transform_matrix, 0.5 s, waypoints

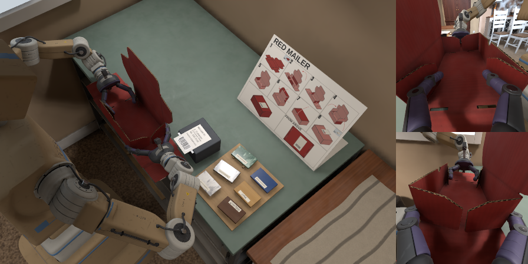R 391 -103 795, 16 96 -24, 99 -16 1, 126, tips 0 -81 141, 0 85 137. L 422 61 800, -18 -95 -24, -98 19 0, 78, tips 0 49 147, 0 -45 148. Base. Camera -7 -754 1985, 39 37 -84, 69 -73 0
right matrix: 0.031 0.987 0.160 0.391 0.235 -0.163 0.958 -0.103 0.972 0.007 -0.237 0.795; gripper: 0.126; thumb: 0.000 -0.081 0.141; index: 0.000 0.085 0.137
left matrix: -0.044 -0.983 -0.180 0.422 -0.235 0.186 -0.954 0.061 0.971 0.000 -0.239 0.800; gripper: 0.078; thumb: 0.000 0.049 0.147; index: 0.000 -0.045 0.148
base: 0.000 0.000 0.000

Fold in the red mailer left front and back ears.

right matrix: 0.037 0.987 0.159 0.391 0.233 -0.163 0.959 -0.103 0.972 0.002 -0.236 0.794; thumb: 0.000 -0.046 0.150; index: 0.000 0.036 0.148
left matrix: -0.045 -0.983 -0.181 0.427 -0.235 0.186 -0.954 0.088 0.971 0.000 -0.239 0.801; gripper: 0.000; thumb: 0.000 0.006 0.138; index: 0.000 0.005 0.133
